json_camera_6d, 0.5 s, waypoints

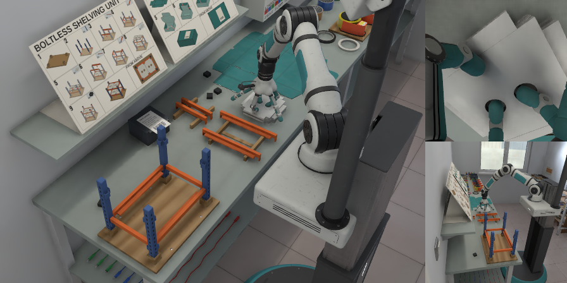R 198 -141 2135, -6 76 65, 57 -51 65, 47, tips 0 -31 133, 113 -37 129, 19 26 133, -18 25 133, -113 -37 129. Base. Camera 1417, 1 -72 -70
{"arm": {"position": [0.198, -0.141, 2.135], "rotation": [-0.821, -0.404, 0.404, 0.568, -0.506, 0.649], "gripper": 0.047, "thumb": [0.000, -0.031, 0.133], "index": [0.113, -0.037, 0.129], "middle": [0.019, 0.026, 0.133], "ring": [-0.018, 0.025, 0.133], "little": [-0.113, -0.037, 0.129]}, "base": [0.000, 0.000, 0.000]}

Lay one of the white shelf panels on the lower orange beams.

{"arm": {"position": [0.199, -0.142, 2.138], "rotation": [-0.820, -0.405, 0.404, 0.569, -0.507, 0.648], "gripper": 0.027, "thumb": [0.000, -0.018, 0.132], "index": [0.113, -0.037, 0.129], "middle": [0.014, 0.020, 0.132], "ring": [-0.015, 0.020, 0.132], "little": [-0.114, -0.037, 0.129]}, "base": [0.000, 0.000, 0.000]}
